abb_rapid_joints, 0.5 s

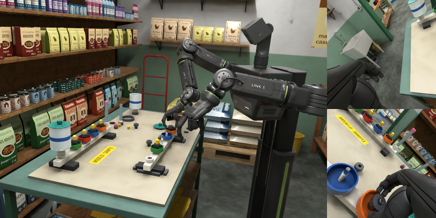R joints 120 17 -137 124 64 -68 137, 458 -103 104, -1 0 -100, 90 -44 -1, 36, tips 13 14 104, 20 62 105, 6 63 105, -9 34 51, -18 34 46. L joints 126 76 -115 104 77 -68 41, 529 409 265, 0 0 -100, -98 -21 0, 69, tips 13 2 105, 20 -80 105, 5 -80 105, -8 -33 55, -18 -33 50. Torso joints 753. Base. Camera 834 1244 598, -23 -93 -28, -97 23 5
T_ROB_R: MoveAbsJ [120.4,17.1,-137.1,123.9,63.7,-67.6,136.9], vmax, fine, tool0;
T_ROB_R: g_MoveTo 36.1;
T_ROB_R: Set_thumb [13.0,14.3,104.5];
T_ROB_R: Set_index [20.3,62.4,105.2];
T_ROB_R: Set_middle [5.6,63.4,105.3];
T_ROB_R: Set_ring [-8.5,34.1,51.4];
T_ROB_R: Set_little [-18.2,33.7,46.3];
T_ROB_L: MoveAbsJ [125.9,76.3,-115.4,103.8,76.5,-68.2,41.3], vmax, fine, tool0;
T_ROB_L: g_MoveTo 69.2;
T_ROB_L: Set_thumb [13.1,1.8,104.5];
T_ROB_L: Set_index [20.1,-80.1,105.2];
T_ROB_L: Set_middle [5.1,-79.8,105.3];
T_ROB_L: Set_ring [-8.0,-33.4,55.5];
T_ROB_L: Set_little [-17.7,-32.6,49.9];
Set_torso [752.8];
Set_base [0.0,0.0,0.0];

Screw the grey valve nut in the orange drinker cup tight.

T_ROB_R: MoveAbsJ [115.1,43.3,-135.0,122.3,62.1,-26.4,45.2], vmax, fine, tool0;
T_ROB_R: g_MoveTo 35.4;
T_ROB_R: Set_thumb [13.0,14.7,104.5];
T_ROB_R: Set_index [19.6,63.3,105.2];
T_ROB_R: Set_middle [5.6,63.6,105.3];
T_ROB_R: Set_ring [-8.5,34.2,54.4];
T_ROB_R: Set_little [-18.5,34.0,48.3];
T_ROB_L: MoveAbsJ [125.7,76.5,-115.5,103.6,76.5,-68.0,41.1], vmax, fine, tool0;
T_ROB_L: g_MoveTo 69.0;
T_ROB_L: Set_thumb [13.1,1.1,104.5];
T_ROB_L: Set_index [20.0,-79.6,105.1];
T_ROB_L: Set_ring [-8.1,-34.1,54.8];
T_ROB_L: Set_little [-17.5,-32.6,50.0];
Set_base [0.0,0.2,0.0];
